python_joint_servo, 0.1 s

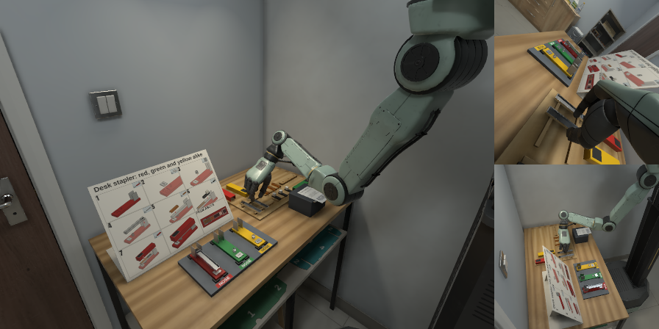R joints 18 20 87 41 -104 -97, 596 -26 830, 17 2 -98, 4 100 3, 13, tips 20 34 148, 20 79 150, 8 53 89, -13 49 79. Torso joints 647. Base. Camera -30 630 1383, 66 -63 -41, -70 -71 -2
arm.servo_j([0.307, 0.352, 1.511, 0.724, -1.823, -1.688])
arm.gripper.move(0.013)
arm.move_thumb(0.020, 0.034, 0.148)
arm.move_index(0.020, 0.079, 0.150)
arm.move_middle(0.008, 0.053, 0.089)
arm.move_ring(-0.013, 0.049, 0.079)
torso.move(0.647)
base.move(0.000, 0.000, 0.000)

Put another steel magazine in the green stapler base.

arm.servo_j([0.306, 0.351, 1.507, 0.721, -1.818, -1.692])
arm.move_thumb(0.020, 0.033, 0.148)
arm.move_index(0.020, 0.078, 0.150)
arm.move_middle(0.008, 0.052, 0.089)
